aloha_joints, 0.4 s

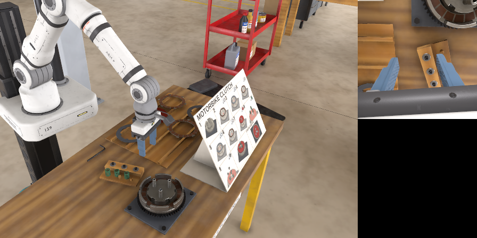R joints -12 34 98 0 48 -6, 603 114 131, 0 0 -100, 30 -95 0, 58. Torso joints 491. Base. Camera 1215 -395 803, -56 60 -57, 72 69 3
[-0.206, 0.588, 1.714, 0.002, 0.837, -0.099, 0.53, 0.491, 0.000, 0.000, 0.000]

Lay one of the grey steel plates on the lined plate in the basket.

[-0.348, 0.420, 2.014, 0.006, 0.718, -0.049, 0.53, 0.491, 0.000, 0.000, 0.000]
